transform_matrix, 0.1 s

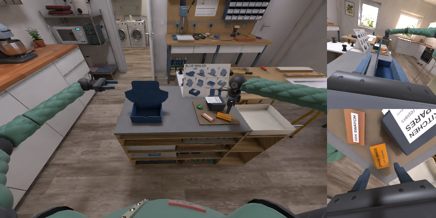R 687 -486 874, -7 -12 -99, 87 -50 0, 68. L 813 323 1008, -4 -100 0, -100 4 0, 56. Base. Camera 143 -2 1430, 71 -2 -71, -3 -100 0
right matrix: 0.494 0.867 -0.069 0.687 0.858 -0.498 -0.122 -0.486 -0.140 0.001 -0.990 0.874; gripper: 0.068
left matrix: 0.002 -0.999 -0.038 0.813 -0.002 0.038 -0.999 0.323 1.000 0.002 -0.002 1.008; gripper: 0.056
base: 0.000 0.000 0.000

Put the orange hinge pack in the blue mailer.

right matrix: 0.493 0.867 -0.069 0.686 0.858 -0.498 -0.122 -0.485 -0.140 0.001 -0.990 0.834
left matrix: 0.002 -0.999 -0.038 0.813 -0.002 0.038 -0.999 0.322 1.000 0.002 -0.002 1.008
